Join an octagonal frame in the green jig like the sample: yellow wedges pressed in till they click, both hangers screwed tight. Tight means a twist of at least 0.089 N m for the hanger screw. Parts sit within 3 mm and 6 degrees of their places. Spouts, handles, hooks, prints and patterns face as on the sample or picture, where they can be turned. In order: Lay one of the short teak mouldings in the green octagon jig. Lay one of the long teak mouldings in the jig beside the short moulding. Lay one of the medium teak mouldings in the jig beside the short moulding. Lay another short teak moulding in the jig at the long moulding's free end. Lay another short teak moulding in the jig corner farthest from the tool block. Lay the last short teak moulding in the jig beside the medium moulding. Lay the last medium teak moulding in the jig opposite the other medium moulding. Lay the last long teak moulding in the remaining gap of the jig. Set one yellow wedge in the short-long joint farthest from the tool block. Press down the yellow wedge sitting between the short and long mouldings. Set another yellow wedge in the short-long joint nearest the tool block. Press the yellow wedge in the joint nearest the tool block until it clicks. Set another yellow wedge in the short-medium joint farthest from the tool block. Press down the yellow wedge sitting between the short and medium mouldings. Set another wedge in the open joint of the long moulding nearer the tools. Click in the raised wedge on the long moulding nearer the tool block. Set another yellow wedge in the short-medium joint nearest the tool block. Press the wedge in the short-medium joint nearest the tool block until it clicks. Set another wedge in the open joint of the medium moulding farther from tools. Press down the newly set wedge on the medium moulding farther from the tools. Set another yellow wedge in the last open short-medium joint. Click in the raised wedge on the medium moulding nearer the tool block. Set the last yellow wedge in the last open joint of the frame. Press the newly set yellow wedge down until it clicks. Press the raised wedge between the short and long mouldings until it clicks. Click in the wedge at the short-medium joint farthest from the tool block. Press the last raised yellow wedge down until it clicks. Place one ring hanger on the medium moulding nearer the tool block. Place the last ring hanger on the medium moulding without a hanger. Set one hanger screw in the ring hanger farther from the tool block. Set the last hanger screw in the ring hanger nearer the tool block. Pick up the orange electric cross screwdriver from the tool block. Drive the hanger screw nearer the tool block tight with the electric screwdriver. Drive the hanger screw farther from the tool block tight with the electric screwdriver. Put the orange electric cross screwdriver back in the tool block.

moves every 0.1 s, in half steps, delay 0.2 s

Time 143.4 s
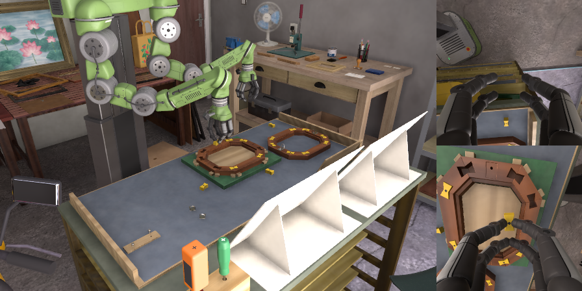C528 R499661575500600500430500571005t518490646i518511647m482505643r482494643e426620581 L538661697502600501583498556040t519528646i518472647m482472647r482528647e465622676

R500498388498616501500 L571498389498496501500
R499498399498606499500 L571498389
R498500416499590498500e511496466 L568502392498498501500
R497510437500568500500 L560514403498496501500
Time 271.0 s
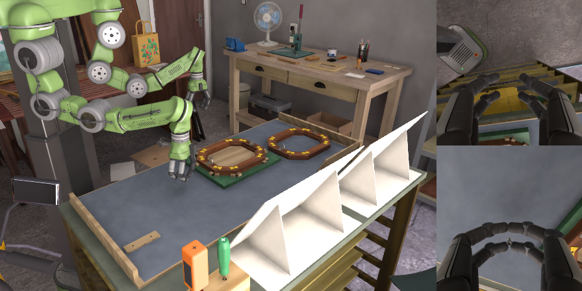C528 R468667517500600499526501597000t519492630i518505630m482510631r482490631e392615533 L472661665500600500588500547032t519524646i518476647m482476647r482524647e403624643

R548498605502408499500
R542500592501420498500
R531504568501440498500
R519512545501458498500
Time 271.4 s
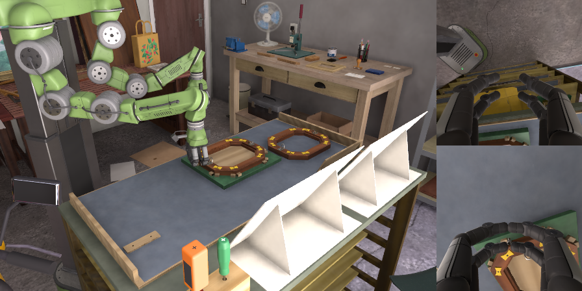C528 R479667539499600500459500591000t519492630i518505630m482510631r482490631e401610541 L473661665500600500588500547032t519524646i518476647m482476647r482524647e403624643

R508516521501478498500
R500518508502490499500
R500510500
R498504499
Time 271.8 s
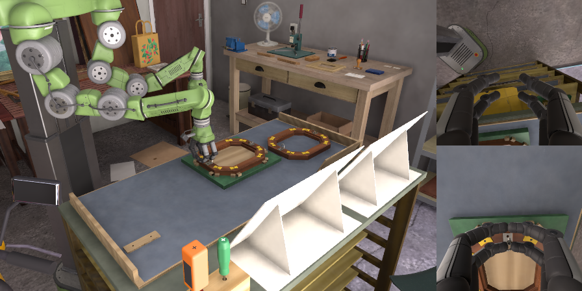C528 R483669548500600500436500577000t519492630i518505630m482510631r482490631e405609546 L473661665500600500588500547032t519524646i518476647m482476647r482524647e403624643

hold
hold
hold
hold
R497498497
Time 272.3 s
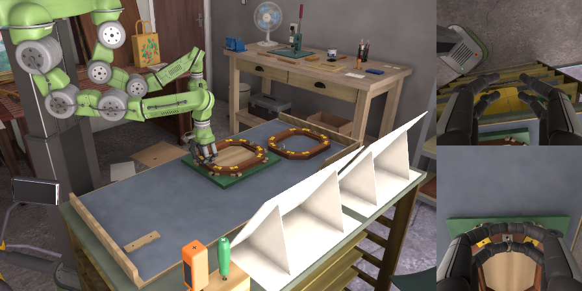C528 R483671548500600500436500577000t519492630i518505630m482510631r482490631e405610546 L473661665500600500588500547032t519524646i518476647m482476647r482524647e403624643

R496498495
hold
hold
hold
hold
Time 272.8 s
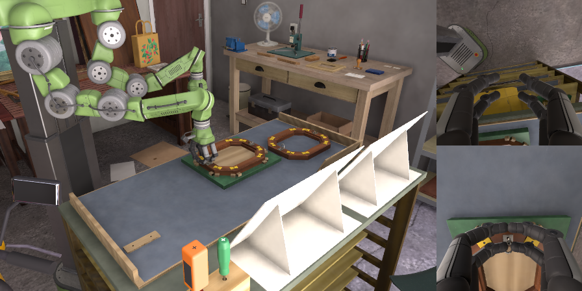C528 R483671548500600500436500577000t519492630i518505630m482510631r482490631e405610545 L473661665500600500588500547032t519524646i518476647m482476647r482524647e403624643

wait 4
R500500500
R502502499
R502504499
R501504498
R499506498
R498506499
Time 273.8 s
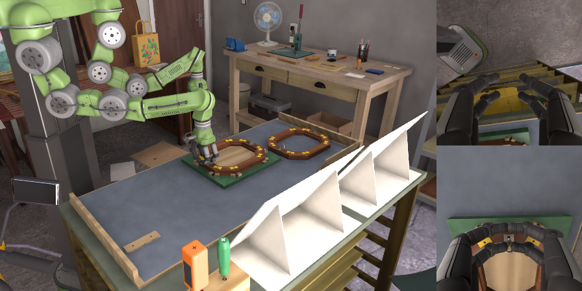C528 R484671548500600500436500577000t519492630i518505630m482510631r482490631e406610546 L473661665500600500588500547032t519524646i518476647m482476647r482524647e403624643

hold
R498504499
hold
R498502499
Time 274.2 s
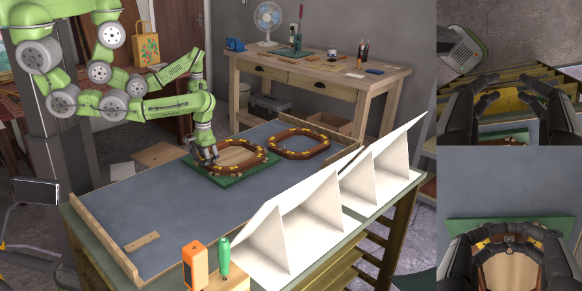C528 R484672548500600500436500577000t519492630i518505630m482510631r482490631e406610546 L473661665500600500588500547032t519524646i518476647m482476647r482524647e403624643

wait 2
R498500499t500500499i500499499m500497498r500503498
R498502499t500496500i500505500m500502499r500499499
Rt500491501i500511501m500507500r500494500
Rt500490501i500513501m500508500r500492500
Rt500494501i500509501r500492501
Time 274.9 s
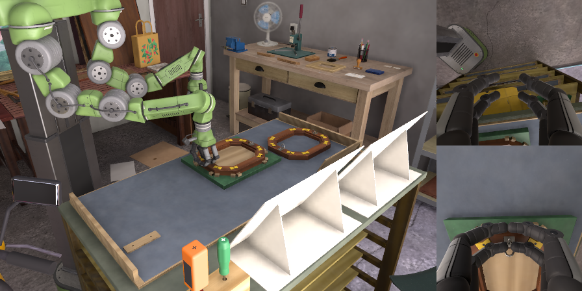C528 R484673548500600500436500577000t519491630i518506630m482510630r482490630e406610546 L472661665500600500588500547032t519524646i518476647m482476647r482524647e403624643

Rt500497500i500505500m500504500r500496500
hold
R498496501e502510501
R498488501
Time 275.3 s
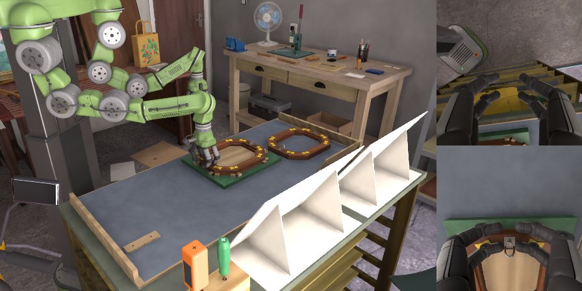C528 R484673548500600500436500577019t519482631i518517631m482517630r482482631e406610546 L473661665500600500588500547032t519524646i518476647m482476647r482524647e403624643

R498476499
R498456499
R496446499500502500500
R498450499
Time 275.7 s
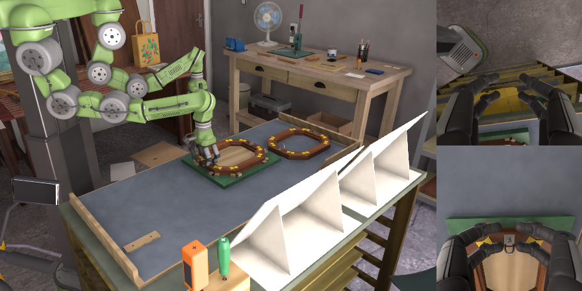C528 R484671548500600500436500577021t519481631i518518631m482518631r482482631e406611546 L473661665500600500588500547032t519524646i518476647m482476647r482524647e403624643

R498466499
R498482499
hold
hold
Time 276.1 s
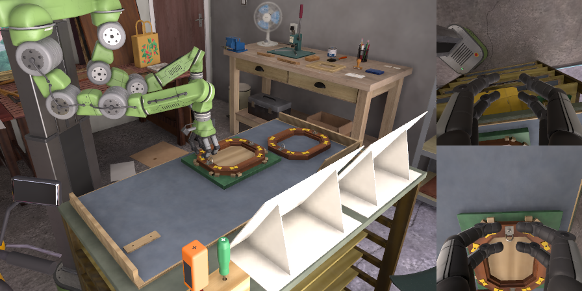C528 R484662548500600500436500577021t519481631i518518631m482518631r482482631e407607546 L472661665500600500588500547032t519524646i518476647m482476647r482524647e403624643

hold
Rt500498502i500502502m500502502r500498502
Rt500487511i500514511m500513511r500486511
Rt500471517i500534518m500534518r500466518
Rt500456514i500544515m500544515r500456515
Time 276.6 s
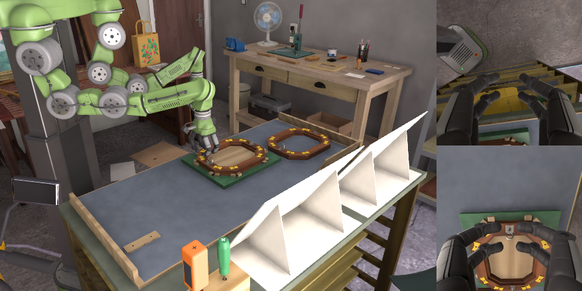C528 R484661548500600500436500577022t519480632i518519632m482519632r482481632e407607546 L473661665500600500588500547032t519524646i518476647m482476647r482524647e403624643

Rt500462506i500539506m500539506r500461506
Rt500471499i500527499m500527499r500472499
Rt500486498
hold
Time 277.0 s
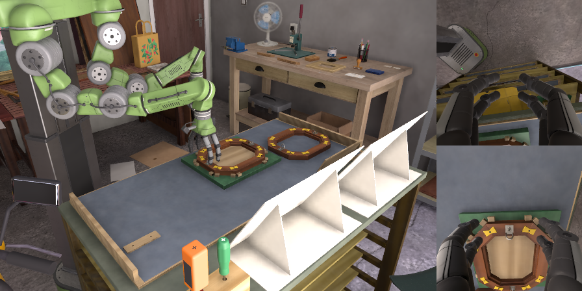C528 R484661548500600500436500577112t519436648i518564649m482564649r482436649e407607546 L473661665500600500588500547032t519524646i518476647m482476647r482524647e403624643

hold
R495486489498496499500t500510500i500495500m500495500r500506500
R495470474495492497500t500513500i500489500m500489500r500512500
R493444452492486494500i500489500m500489500
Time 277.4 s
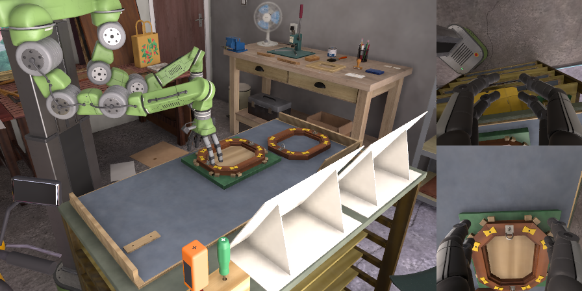C528 R484661548500600500436500577126t519426647i518574647m482574647r482426647e407607546 L473661665500600500588500547032t519524646i518476647m482476647r482524647e403624643

R491424428487480491500t500508499i500490499m500490499r500510499
R489408401481472491500t500506499i500490499m500490499r500510499
R487404383476464490500t500505500i500489500m500489500r500511500
R487408371472462489500t500505500i500488500m500488500r500512500
